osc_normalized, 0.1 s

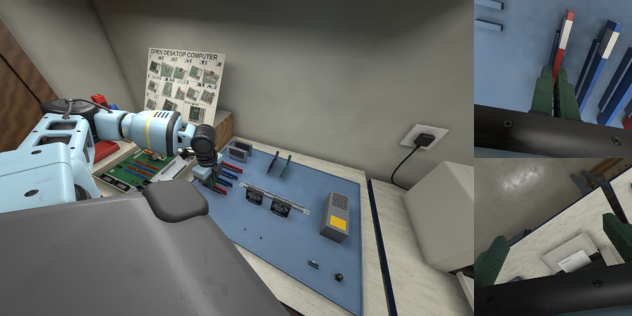R 331 -374 400, 0 0 -100, 0 100 0, 110. L 363 418 33, 0 0 -100, 95 32 0, 4. Base. Head 49 41. Camera 180 63 508, 49 56 -66, 75 -66 0

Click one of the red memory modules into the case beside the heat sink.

[0.000, 0.000, 0.000, 0.000, 0.000, 0.000, -1.00, 0.000, 0.000, 0.044, 0.000, 0.000, 0.000, 1.00, 0.000, 0.000, 0.000, 0.000, 0.000]
